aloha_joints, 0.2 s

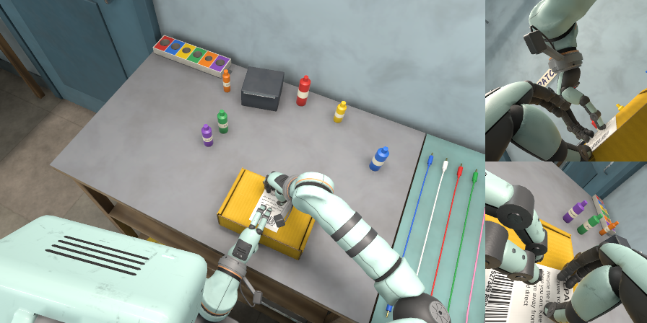R joints 63 44 -54 107 82 -73 34, 488 -35 87, 1 1 -100, 55 84 1, 30, tips 13 18 104, 18 60 105, 3 60 105. L joints 25 9 -69 114 -43 -97 100, 401 -39 104, 85 -1 -53, -53 0 -85, 53, tips 13 -13 105, 18 -78 105, 4 -78 105. Torso joints 234. Base. Camera 109 -140 903, 46 24 -86, 44 -90 -1
[0.433, 0.154, -1.204, 1.993, -0.759, -1.687, 1.749, 0.66, 0.013, -0.013, 0.105, 0.018, -0.078, 0.105, 0.004, -0.078, 0.105, 1.100, 0.763, -0.940, 1.863, 1.436, -1.271, 0.588, 0.37, 0.013, 0.018, 0.104, 0.018, 0.060, 0.105, 0.003, 0.060, 0.105, 0.234, 0.000, 0.000, 0.000]

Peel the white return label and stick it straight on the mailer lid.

[0.424, 0.187, -1.200, 2.056, -0.742, -1.694, 1.720, 0.98, 0.013, 0.014, 0.101, 0.018, -0.078, 0.105, 0.004, -0.078, 0.105, 1.115, 0.772, -0.939, 1.878, 1.454, -1.288, 0.609, 0.39, 0.014, 0.017, 0.104, 0.018, 0.060, 0.105, 0.003, 0.063, 0.107, 0.234, 0.000, 0.000, 0.000]
